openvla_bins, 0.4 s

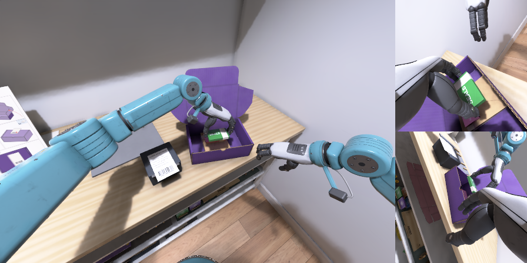R 246 102 490, 1 47 88, -84 -47 26, 60, tips 15 9 125, 21 84 126, 4 84 126. L 79 5 561, 2 70 72, -98 14 -11, 76, tips 15 1 124, 21 -90 125, 4 -90 125. Base. Head 0 46. Camera 1326, 0 -70 -72

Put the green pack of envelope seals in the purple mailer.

128 128 128 128 128 128 159 128 128 128 128 128 128 128 128 128 132 128 128 128 128 128 162 128 128 128 128 128 128 128 128 128 128 128 128 128 128
